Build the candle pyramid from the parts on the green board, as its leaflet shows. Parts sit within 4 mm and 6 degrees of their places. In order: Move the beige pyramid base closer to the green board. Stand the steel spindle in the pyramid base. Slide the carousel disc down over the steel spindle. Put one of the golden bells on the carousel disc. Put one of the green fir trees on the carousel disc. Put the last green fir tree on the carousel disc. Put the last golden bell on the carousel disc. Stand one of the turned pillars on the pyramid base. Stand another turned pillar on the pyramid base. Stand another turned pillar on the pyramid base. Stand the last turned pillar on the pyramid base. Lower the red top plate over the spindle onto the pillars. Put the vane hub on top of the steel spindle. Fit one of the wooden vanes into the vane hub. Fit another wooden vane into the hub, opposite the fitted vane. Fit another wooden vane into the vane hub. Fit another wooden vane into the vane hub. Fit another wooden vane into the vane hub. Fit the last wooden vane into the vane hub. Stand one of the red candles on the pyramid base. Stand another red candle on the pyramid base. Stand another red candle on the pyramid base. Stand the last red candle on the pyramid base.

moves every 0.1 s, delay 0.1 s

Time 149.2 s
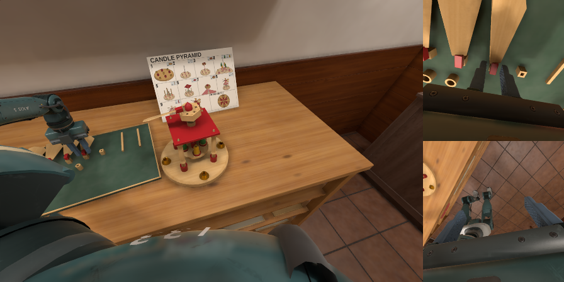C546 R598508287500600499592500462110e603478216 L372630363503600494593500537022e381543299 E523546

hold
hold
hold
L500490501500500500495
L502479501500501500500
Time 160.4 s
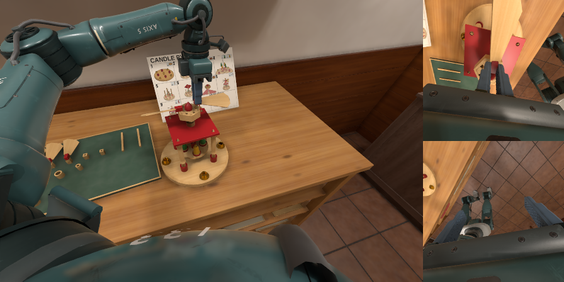C546 R598508287500600499592500462110e603478216 L488571365496600497536498407011e423530333 E523546

L500495500
L500491500
L500492500
hold
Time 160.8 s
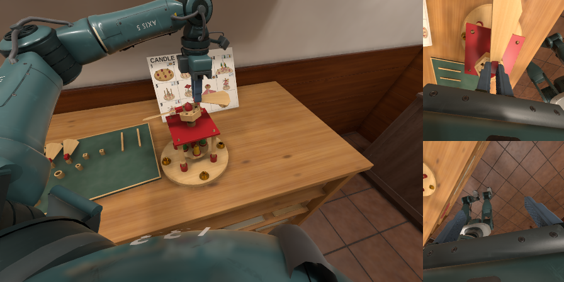C546 R598508287500600499592500462110e603478216 L488569365496600497536498407011e424529332 E523546

hold
hold
L501501500501501498500
L501502500504502493500
L500503500505503491500
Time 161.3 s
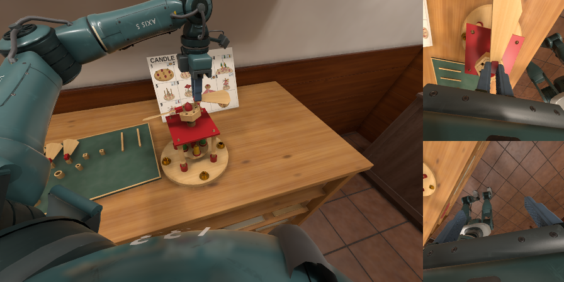C546 R598508287500600499592500462110e603478216 L488569365498600498535499406011e423529332 E523546

L500504500503502494500
L500506500
L500506500500500499500
L500506500
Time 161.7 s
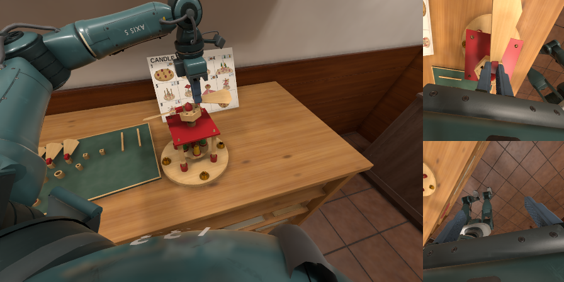C546 R598508287500600499592500462110e603478216 L488571365506600502533500406011e418531331 E523546

L501505501500499500500
L501505501500498500500
L501506501501497500500
L501506501
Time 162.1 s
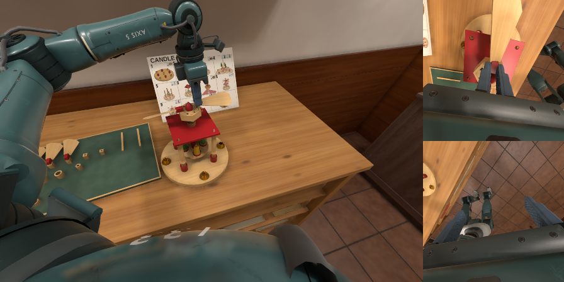C546 R598508287500600499592500462110e603478216 L488573365507600503534500406011e418532331 E523546

L500506500500499500500
L500505500
L500503500500499500500
L500500500500500500500
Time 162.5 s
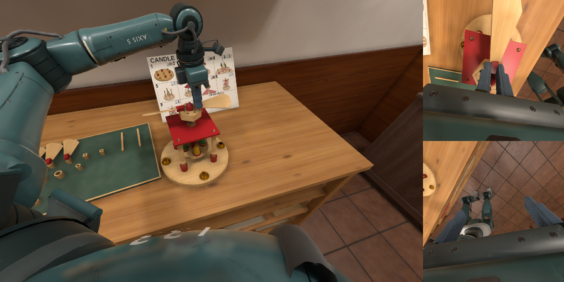C546 R598508287500600499592500462110e603478216 L488575365507600503536501407011e418533331 E523546

hold
hold
hold
hold
hold
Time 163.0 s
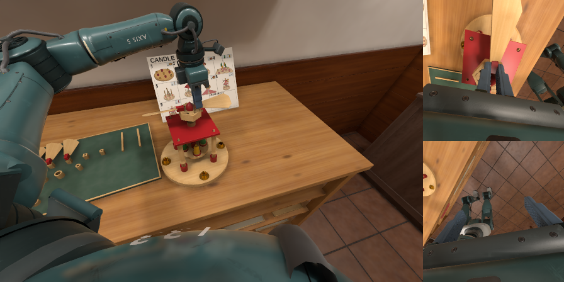C546 R598508287500600499592500462110e603478216 L488575365507600503536501407011e418533331 E523546

L500500500500500500510
L500500500500500500505
hold
hold
L500497500
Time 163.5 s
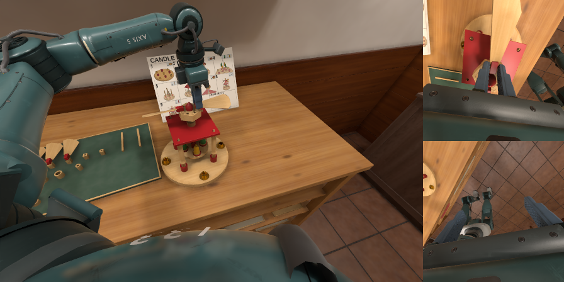C546 R598508287500600499592500462110e603478216 L488575365507600503536501407016e418533331 E523546

L500488500
L496479500500498500500
L488474502500495501500
L476480505499491501500
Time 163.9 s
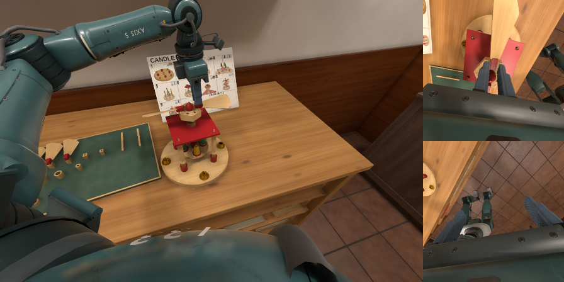C546 R598508287500600499592500462110e603478216 L488570365507600503537501407016e417531330 E523546

L459500508499485501500
L446516510499481501510
L442523510498481501500
L443524511498481501500
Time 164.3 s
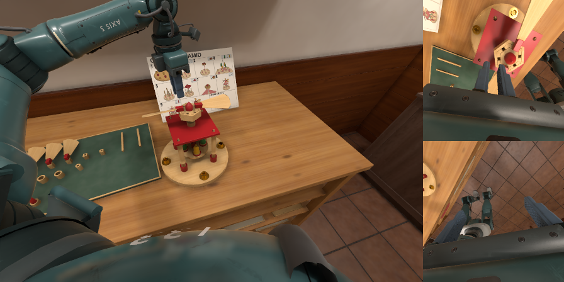C546 R598508287500600499592500462110e603478216 L471569368505600503556500417018e407531325 E523546

L445524511499481502500
L443525510499481502500
L443525509499481502500
L443526507499481502500
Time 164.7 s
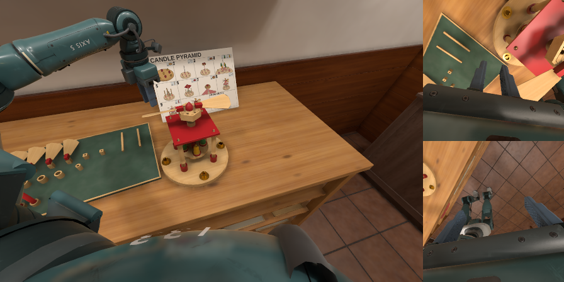C546 R598508287500600499592500462110e603478216 L445579373502600502578499437026e395536316 E523546

L444526504499481501500
L444525501499481501500
L444525497499481501500
L445526493499481501500
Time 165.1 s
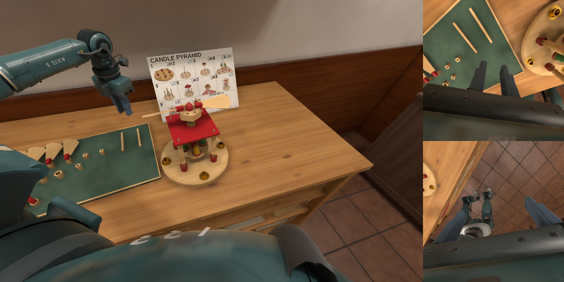C546 R598508287500600499592500462110e603478216 L420591375500600500593500462026e387539307 E523546

L446526489498481501500
L446526486498481500500
L447526483499481500500
L447526482499481500500
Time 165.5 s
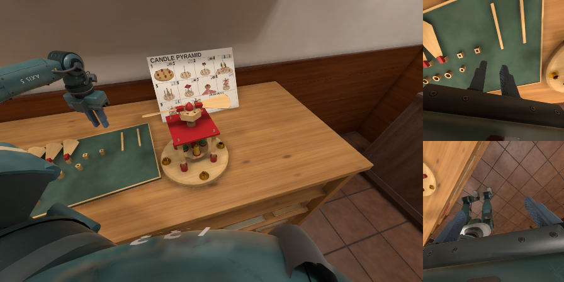C546 R598508287500600499592500462110e603478216 L396603371500600497600499491026e381540298 E523546

L447527481498481500500
L449525482498482500500
L451524483499482501500
L458521486499485501500
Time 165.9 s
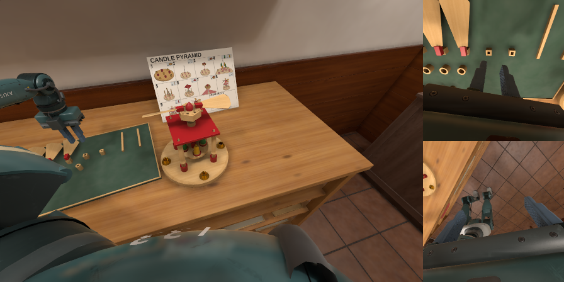C546 R598508287500600499592500462110e603478216 L372615362502600495598499520026e378539293 E523546

L470515490499489500500
L483509494499494500500
L493503498500497501500
L498501499
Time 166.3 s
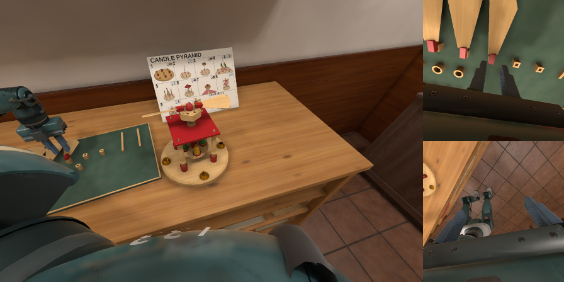C546 R598508287500600499592500462110e603478216 L358622358503600494593500537026e378541294 E523546

hold
hold
L500508500500501500500
L500516499
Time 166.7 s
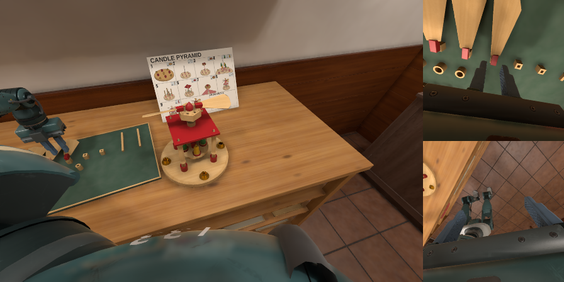C546 R598508287500600499592500462110e603478216 L357622357502600494592501538026e378540294 E523546

L501519499
L500516499
L501509500
L500503500
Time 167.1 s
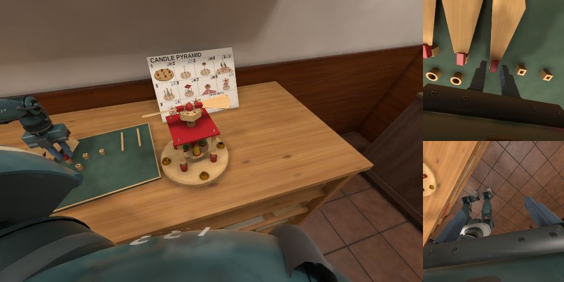C546 R598508287500600499592500462110e603478216 L358629357502600494593501537026e379542296 E523546

hold
hold
L500499500500500499482
hold
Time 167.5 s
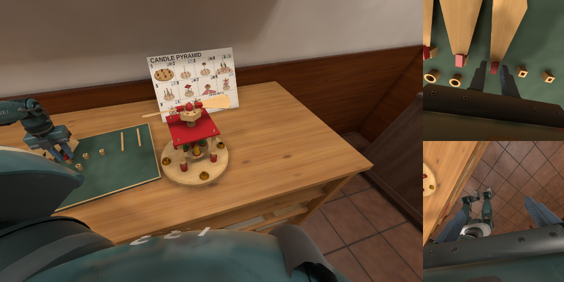C546 R598508287500600499592500462110e603478216 L358630357502600494593500537025e379543296 E523546

L500500500500500500500
hold
hold
L500501500500500500495
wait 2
L500490500
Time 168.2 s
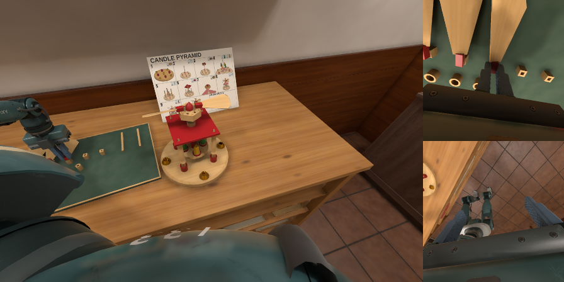C546 R598508287500600499592500462110e603478216 L358630357502600494593500538011e379543296 E523546

L499478501500501500500
L499467501500503500500
L502460501500507500500
L512455501500517499500
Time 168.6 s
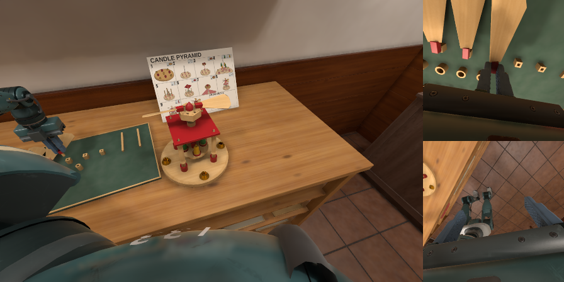C546 R598508287500600499592500462110e603478216 L357619357502600494594500534011e378540293 E523546

L523455500500526499500
L530461499500531499500
L534468499500533499500
L536473500500533498500
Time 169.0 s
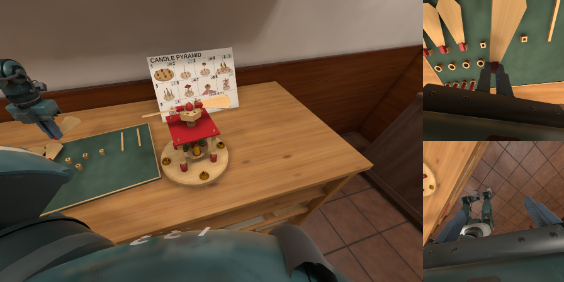C546 R598508287500600499592500462110e603478217 L368600357500600494600499494011e375537286 E523546

L536474500500532498500
L537474500500533498500
L537474500500533498500
L536474500499532499500
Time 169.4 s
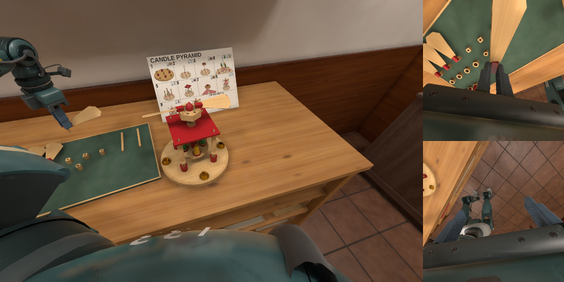C546 R598508287500600499592500462110e603478216 L384588357499600495584498446011e374536285 E523546

L536474500499533499500
L536475500500533498500
L536474499500532498500
L537474499500532499500
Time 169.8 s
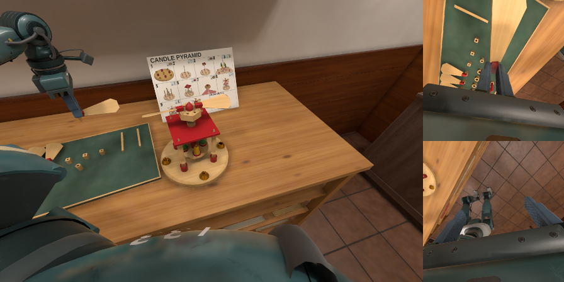C546 R598508287500600499592500462110e603478216 L400577357498600495547497412011e376536289 E523546

L537476500500532499500
L537480500499533498500
L538483500499533498500
Re500500500 L540487500499532499500e514497522
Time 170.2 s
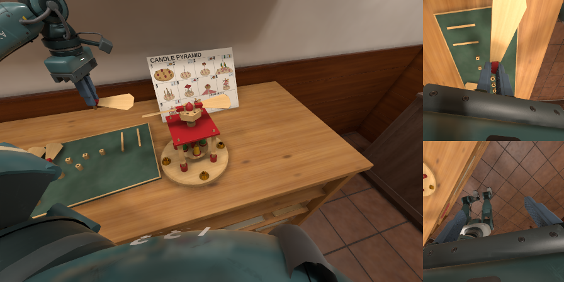C546 R598508287500600499592500462110e603478216 L417566357498600496498496400011e380537297 E523546

L542491499499532500500
L543494499499532499500
L544499499499533499500
L544500500499533499500
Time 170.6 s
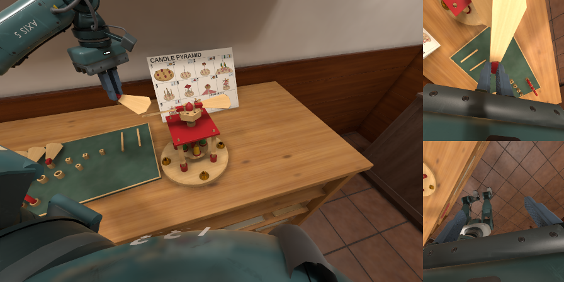C546 R598508287500600499592500462110e603478216 L436563356497600497450495414011e387536308 E523546

L545500500499532499500e523494523
L545500499499533499500e524486521
L545500499499533500500e524483519
L544500499499533500500e527484519
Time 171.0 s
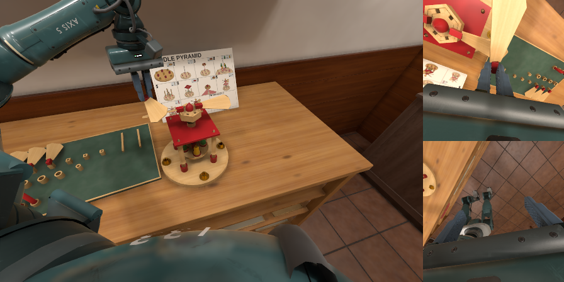C546 R598509287500600499592500462110e603478216 L456563356495600497414494449011e397534318 E523546

L544501500498532499500e529485518
L542505500498532499500e529492517
L538508499499530499500e527499515
L527513499500523499500e518504510
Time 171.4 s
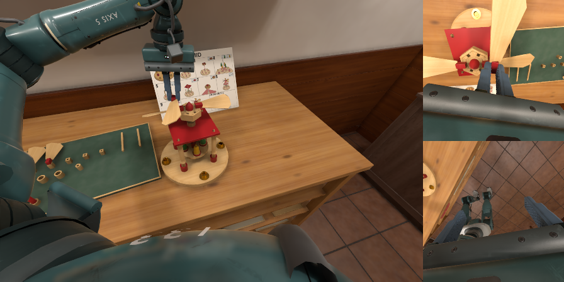C546 R598508287500600499592500462110e603478216 L475564356494600498400494497011e410528326 E523546

L515516500500514500500e509504505
L505510500500506500500e503504502
Le499503500
hold
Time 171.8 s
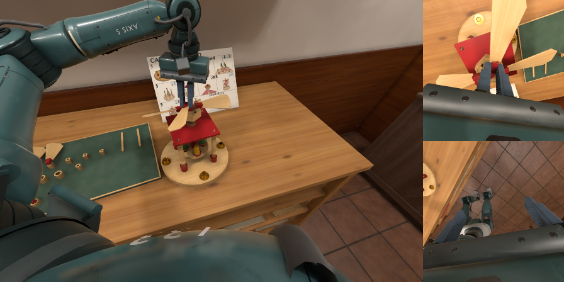C546 R598508287500600499592500462110e603478216 L481569356494600499401494515011e415529329 E523546

L500500500500500500500
hold
L500502500503500497500
L499504501506500494500
L498504501506500494500
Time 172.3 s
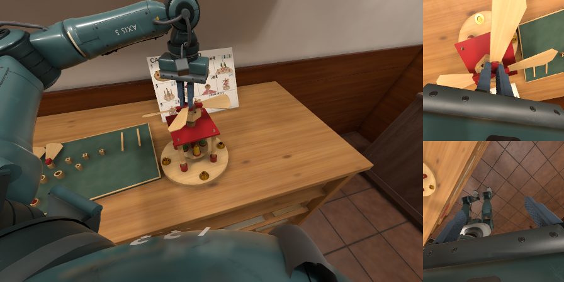C546 R598508287500600499592500462110e603478216 L481569356496600501401495515011e414530329 E523546

L499505500503500496500
L500506500501500498500
L500506501501500499500
L500505501
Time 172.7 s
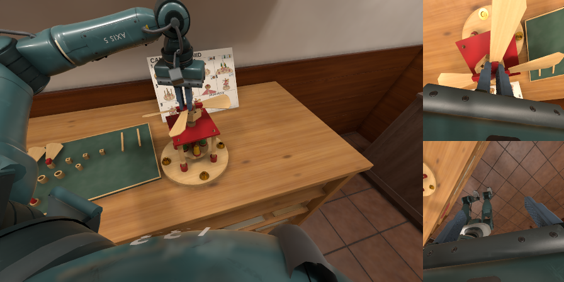C546 R598508287500600499592500462110e603478216 L480572356502600507401501515011e410531327 E523546

L500505500
L500506500
L500506501
L500506501
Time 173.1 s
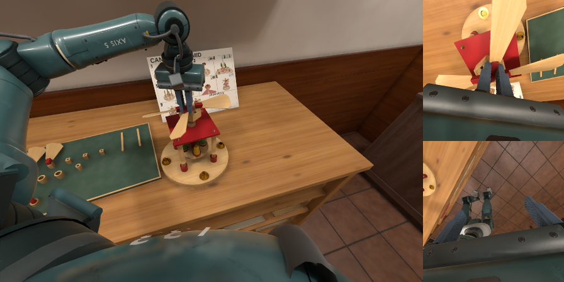C546 R598508287500600499592500462110e603478216 L480574356503600507401501515011e409532326 E523546

L501506500
L501504500
L500500500
hold
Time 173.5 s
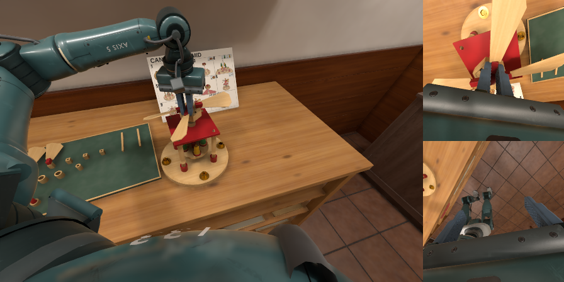C546 R598508287500600499592500462110e603478217 L481576356503600508401501515011e409533327 E523546

hold
hold
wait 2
L500500500500500500510
L500500500500500500505
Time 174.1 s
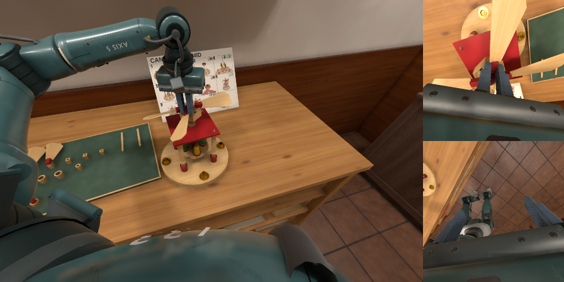C546 R598508287500600499592500462110e603478216 L480576356502600507401501515011e409533327 E523546

hold
hold
L500499500
L500492499
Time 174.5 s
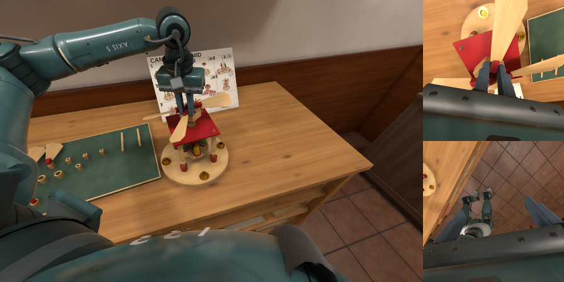C546 R598508287500600499592500462110e603478216 L480576356502600507401501515016e409533327 E523546

L498483498500499500500
L485482498500490500500
L469487499500479500500
L458495499500471500500
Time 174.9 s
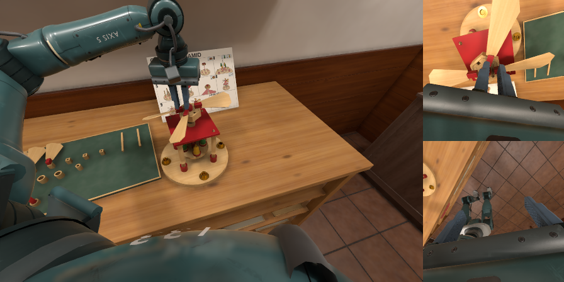C546 R598508287500600499592500462110e603478216 L476569356502600507400501504016e407531325 E523546

L453500499500468500510
L451503499499467501500
L451504499499466501500
L450504498500466501500
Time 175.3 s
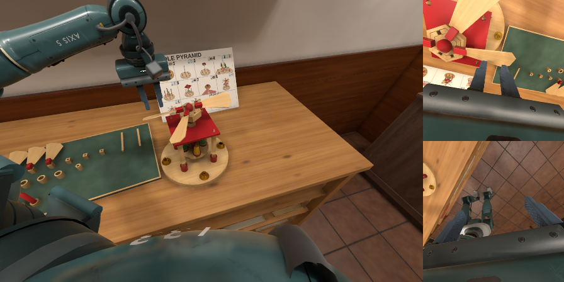C546 R598508287500600499592500462110e603478216 L455570355498600507410501457026e395533316 E523546

L450503498500466500500
L452504498500467500500
L453506499500467501500
L454507499500467501500
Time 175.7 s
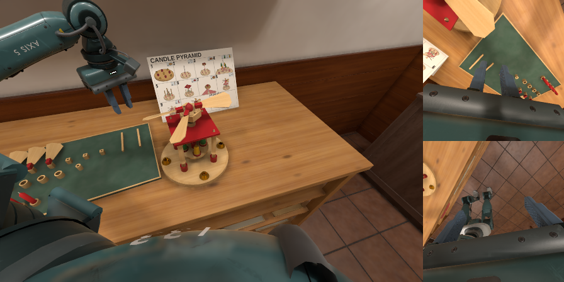C546 R598508287500600499592500462110e603478216 L433572354495600505444501417026e384535303 E523546

L455509498500467500500
L455513498500466500500
L455515499500466501500
L457517499500467501500
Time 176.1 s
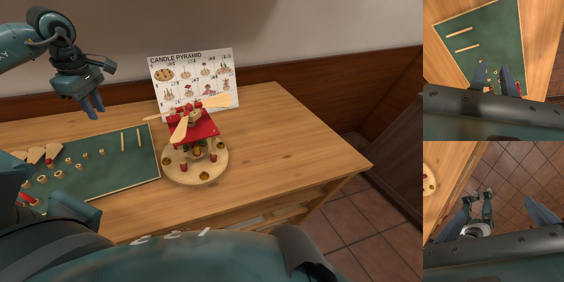C546 R598508287500600499592500462110e603478216 L413576354494600501493501400026e377537292 E523546

L458520499500467500500
L459523498500467500500e494504484
Re499502501 L460524498500467500500e496505487
L460526499500466500500
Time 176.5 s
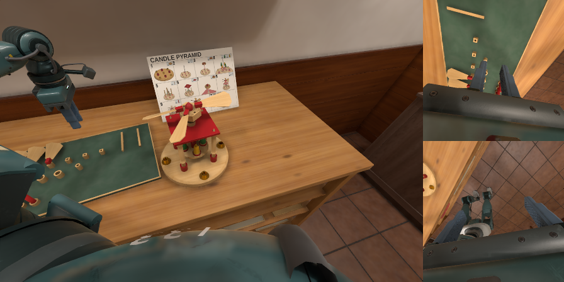C546 R598508287500600500592500462110e603478217 L394585353494600497542500409026e374537284 E523546

L461528499500466501500
L462529498500467501500
L462528499501467500500
L461528499500467500500
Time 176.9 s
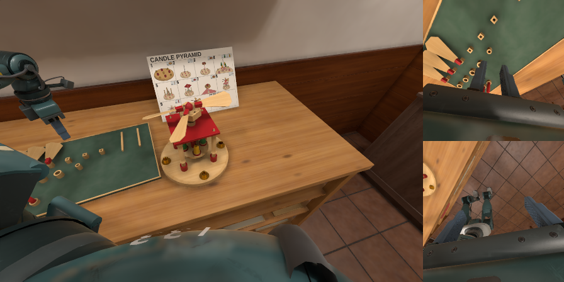C546 R598508287500600499592500462110e603478217 L377598352496600494582500443026e373538280 E523546

L461528499500467501500
L462528499500466501500
L462528499501467500500
L462529499501467500500
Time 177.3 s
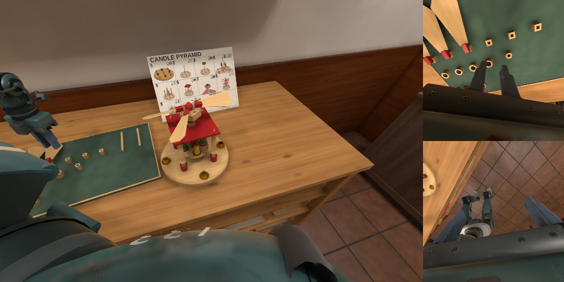C546 R598508287500600499592500462110e603478217 L360610352500600493600500491026e374538283 E523546

L463527499500468501500
L471521500500475501500
L480514500500484501500
L489506500500492500500
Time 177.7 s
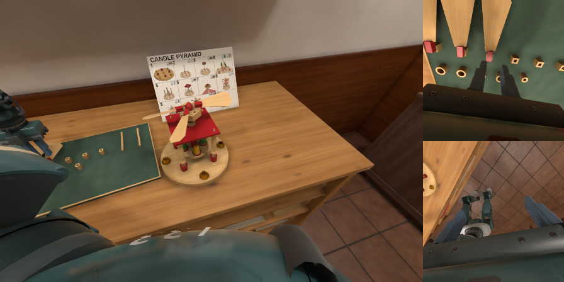C546 R598508287500600499592500462110e603478216 L345621352502600493594500533026e377540292 E523546

L497501500501497500500
L500500500
hold
L500501500
